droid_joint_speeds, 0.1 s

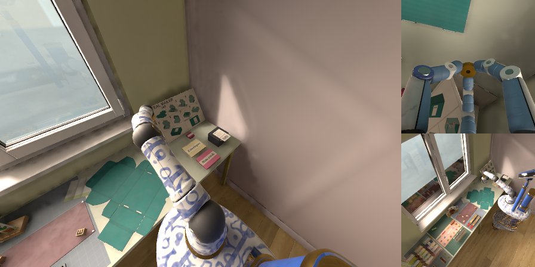R joints 0 64 -33 55 31 68 -36, 660 -152 850, 1 0 -100, 99 13 1, 19, tips 0 -18 145, 15 9 145, -14 8 145. Torso joints 507. Base. Head -46 44. Camera -3 92 1536, 50 -52 -69, -72 -69 0

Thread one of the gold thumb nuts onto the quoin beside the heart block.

[0.00, -0.28, -0.13, 0.03, -0.01, 0.34, -0.33, 0.97, 0.000, 0.010, 0.000, -0.027, -0.012, -0.017, 0.010, -0.010, -0.010, 0.007, 0.000, 0.000, 0.00, 0.00, 0.00]
